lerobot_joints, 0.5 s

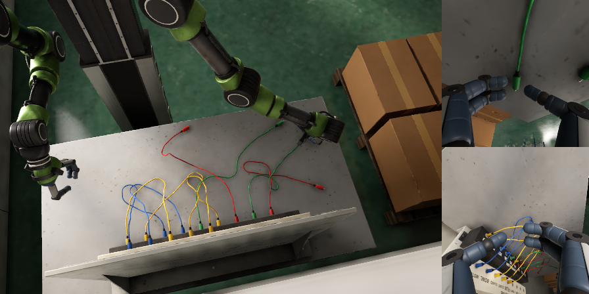R joints 3 -35 141 0 -63 -158, 321 -199 1064, 9 24 -97, -94 34 -1, 24, tips 0 -21 129, 12 20 131, -12 20 130. L joints 63 25 49 -27 -106 -21, 227 677 878, -13 19 -97, -79 -61 -1, 24, tips 0 21 129, 12 -20 130, -12 -20 130. Torso joints 807. Base. Camera 724 216 2153, -37 7 -93, 19 98 0
{"right_j1.pos": 3.3, "right_j2.pos": -35.5, "right_j3.pos": 141.4, "right_j4.pos": 0.2, "right_j5.pos": -63.3, "right_j6.pos": -158.0, "right_grip.pos": 19, "right_thumb_x.pos": 0.0, "right_thumb_y.pos": -21.2, "right_thumb_z.pos": 129.5, "right_index_x.pos": 11.5, "right_index_y.pos": 19.9, "right_index_z.pos": 130.8, "right_middle_x.pos": -11.5, "right_middle_y.pos": 19.5, "right_middle_z.pos": 130.3, "left_j1.pos": 63.2, "left_j2.pos": 25.1, "left_j3.pos": 49.2, "left_j4.pos": -26.7, "left_j5.pos": -106.0, "left_j6.pos": -20.7, "left_grip.pos": 19, "left_thumb_x.pos": 0.0, "left_thumb_y.pos": 21.4, "left_thumb_z.pos": 129.3, "left_index_x.pos": 11.5, "left_index_y.pos": -19.7, "left_index_z.pos": 130.3, "left_middle_x.pos": -11.5, "left_middle_y.pos": -20.2, "left_middle_z.pos": 130.3, "t1.pos": 807.0, "forward.pos": 0.0, "left.pos": 0.0, "turn_left.pos": 0.0}

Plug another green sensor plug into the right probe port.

{"right_j1.pos": 3.3, "right_j2.pos": -35.4, "right_j3.pos": 141.3, "right_j4.pos": 0.2, "right_j5.pos": -63.3, "right_j6.pos": -158.0, "right_grip.pos": 19, "right_thumb_x.pos": 0.0, "right_thumb_y.pos": -22.1, "right_thumb_z.pos": 129.3, "right_index_x.pos": 11.5, "right_index_y.pos": 19.8, "right_index_z.pos": 131.0, "right_middle_x.pos": -11.5, "right_middle_y.pos": 19.8, "right_middle_z.pos": 130.4, "left_j1.pos": 63.3, "left_j2.pos": 29.7, "left_j3.pos": 36.3, "left_j4.pos": -25.7, "left_j5.pos": -99.3, "left_j6.pos": -16.9, "left_grip.pos": 19, "left_thumb_x.pos": 0.0, "left_thumb_y.pos": 21.3, "left_thumb_z.pos": 129.4, "left_index_x.pos": 11.5, "left_index_y.pos": -20.2, "left_index_z.pos": 130.2, "left_middle_x.pos": -11.5, "left_middle_y.pos": -20.0, "left_middle_z.pos": 130.4, "t1.pos": 807.0, "forward.pos": 0.0, "left.pos": 0.0, "turn_left.pos": 0.0}
